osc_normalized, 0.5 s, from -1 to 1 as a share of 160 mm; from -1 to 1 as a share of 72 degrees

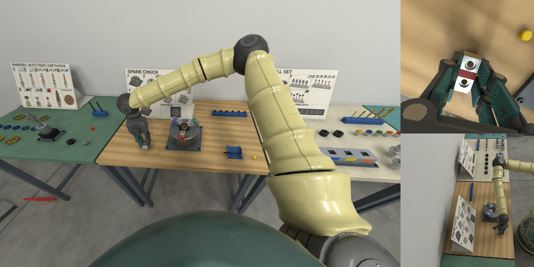R 659 141 895, 1 0 -100, -13 -99 -1, 25. Base. Head -15 45. Camera 129 -21 1425, 68 -18 -71, -26 -97 0

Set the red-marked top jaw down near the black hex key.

[-0.042, -0.175, 0.312, -0.004, -0.003, 0.460, 0.78, 0.000, 0.000, 0.000, 0.000, 0.000]
